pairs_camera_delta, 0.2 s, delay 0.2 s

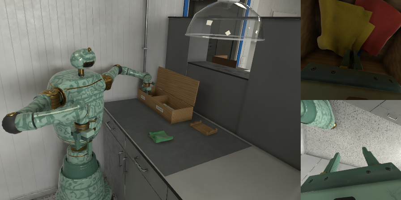R -329 245 1040, -5 94 35, 87 22 -45, 68. L -41 -22 2070, -4 94 35, 49 32 -81, 9. Base. Camera 1644, 5 -94 -34

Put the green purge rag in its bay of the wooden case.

R: position x=+0 y=+0 z=+0 | L: position x=+5 y=-39 z=-15 rotation rx=+0.0 ry=+0.1 rz=+0.0 grip=+11 | base forward=+0 left=+0 turn_left=+0.0
